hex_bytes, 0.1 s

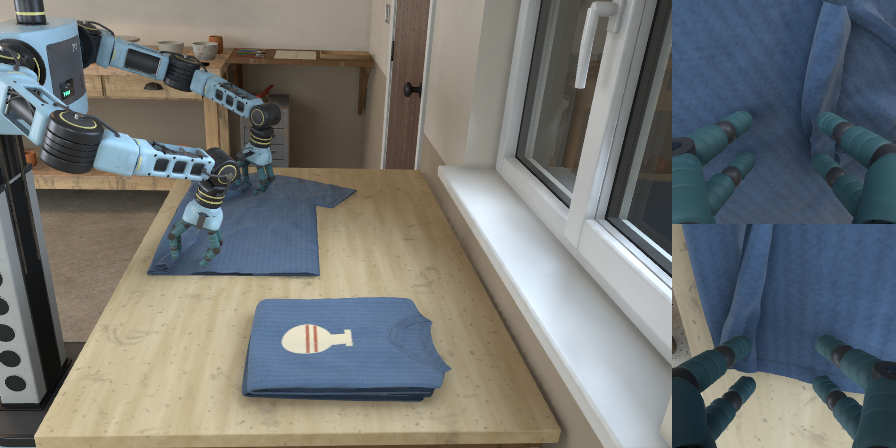R -307 630 1199, -33 95 -2, 94 33 4, 48, tips 19 -32 131, 19 32 131, -19 32 131, -19 -32 131. L -228 629 1644, -21 97 9, -83 -23 50, 47, tips 19 32 131, 19 -32 131, -19 -32 131, -19 32 131. Base. Camera 1450, 1 41 91, 100 -3 0

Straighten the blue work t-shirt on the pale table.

7FC82E7F37B280A7FE8D480080080080080C8008008008008007F48007FF7DB7EE83E7FC7F38DC8008008008007F48008007F47FF800800800800800800
